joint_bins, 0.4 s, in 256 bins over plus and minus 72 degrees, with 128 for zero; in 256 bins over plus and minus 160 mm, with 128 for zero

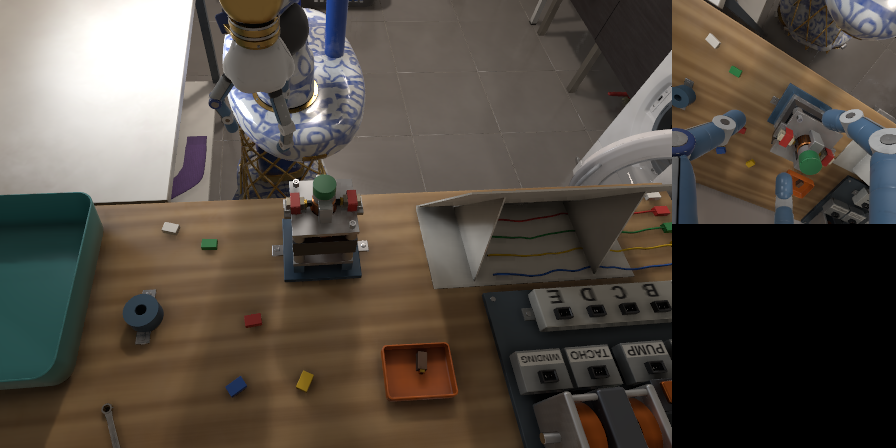R joints -44 -1 -57 97 -1 84 -94, 410 -84 296, 1 0 -100, 14 99 0, 80, tips 0 -48 147, 42 24 147, -42 24 147. Torso joints 447. Camera 891 -121 789, -50 17 -85, 24 97 6

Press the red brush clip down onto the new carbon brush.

128 127 128 128 128 128 128 144 128 128 128 128 128 128 128 128 128 128
